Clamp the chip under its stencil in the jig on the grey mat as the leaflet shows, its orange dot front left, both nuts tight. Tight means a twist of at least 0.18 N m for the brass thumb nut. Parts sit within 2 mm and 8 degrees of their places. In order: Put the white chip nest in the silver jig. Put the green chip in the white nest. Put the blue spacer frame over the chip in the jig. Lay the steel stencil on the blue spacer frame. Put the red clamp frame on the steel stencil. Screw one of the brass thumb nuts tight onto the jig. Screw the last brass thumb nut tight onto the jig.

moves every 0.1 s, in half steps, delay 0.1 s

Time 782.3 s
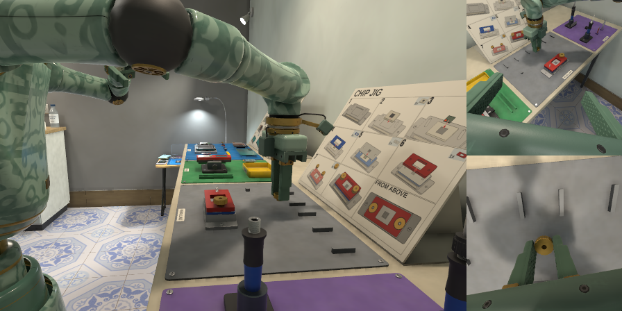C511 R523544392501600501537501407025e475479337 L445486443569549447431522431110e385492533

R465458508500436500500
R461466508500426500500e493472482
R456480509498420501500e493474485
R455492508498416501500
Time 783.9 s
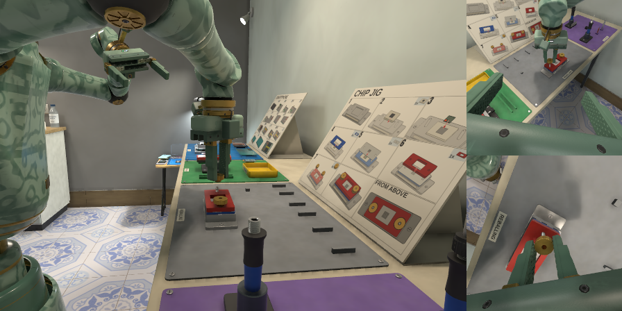C511 R491540398501600501563499578025e472469329 L445486443569550447431522431110e385492533

hold
hold
R499498498500500500500
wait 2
R500500500
hold
R498502501
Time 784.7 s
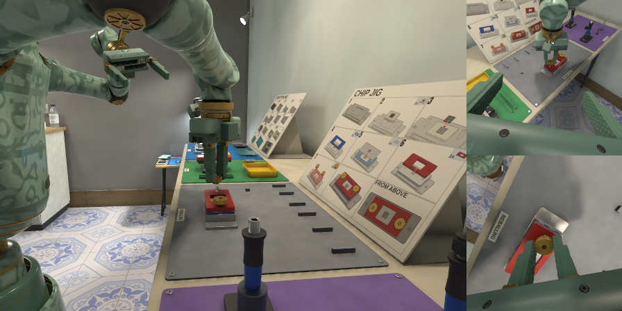C511 R491540398500600501560499580025e472470329 L445486443569549447431522431110e385492533

R498506501
R498510501
R500512500
R500510500
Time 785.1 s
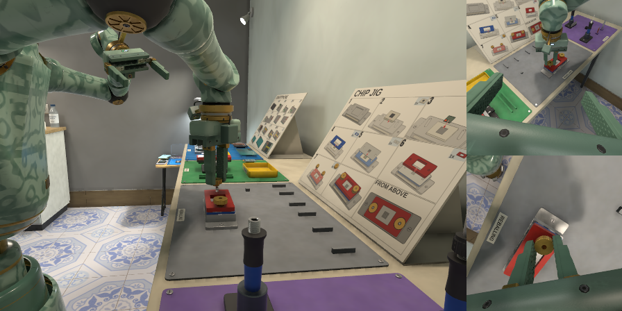C511 R491542398500600501560499580025e472471330 L445486443569550447431522431110e385492533

R500512500
hold
hold
R500508497
